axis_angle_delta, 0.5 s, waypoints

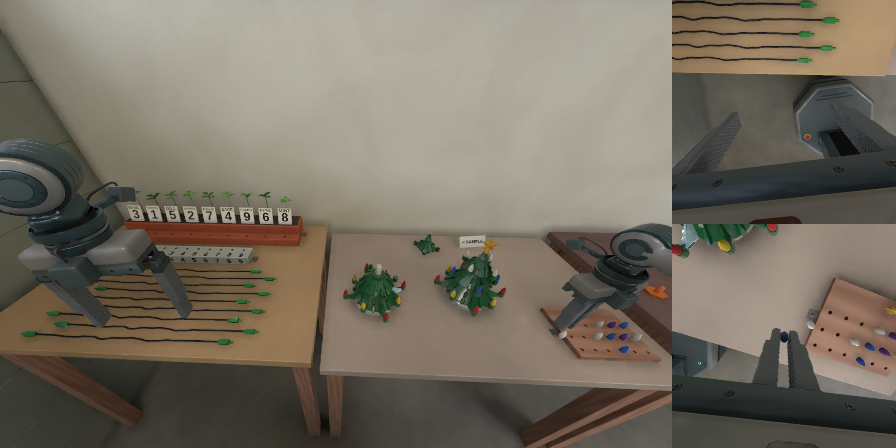R 387 -627 844, 0 -1 -100, 3 -100 1, 12. L 416 300 1014, 0 0 -100, 0 -100 0, 128. Base. Camera 140 -12 1374, 81 -10 -58, -12 -99 0

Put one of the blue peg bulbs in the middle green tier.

right position: 7.5 19.2 5.8; rotation: 0.01 0.01 1.00 31.6; gripper: 1.1
left position: 0.0 0.0 0.0; rotation: -0.79 -0.61 -0.09 0.1
base: 0.0 0.0 0.0
